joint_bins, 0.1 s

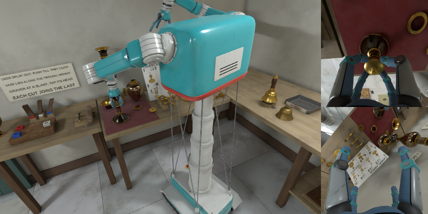R joints 89 39 -46 105 85 -104 95, 444 -73 545, 31 16 -94, 93 -26 26, 126, tips 0 -73 123, 72 0 123, 0 72 123, -72 0 123. L joints 56 48 -75 74 -103 67 -26, 500 313 125, 0 0 -100, 43 -90 0, 37, tips 0 24 121, 25 0 122, 0 -26 122, -25 0 122. Torso joints 598. Base. Camera -555 665 735, 70 -47 -53, -60 -80 -9

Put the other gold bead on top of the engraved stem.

128 128 128 128 128 128 128 255 128 128 128 128 128 128 128 128 128 128 128 128 128 127 128 127 128 127 128 44 128 128 128 128 128 128 128 128 128 128 128 128 128 128 128 128
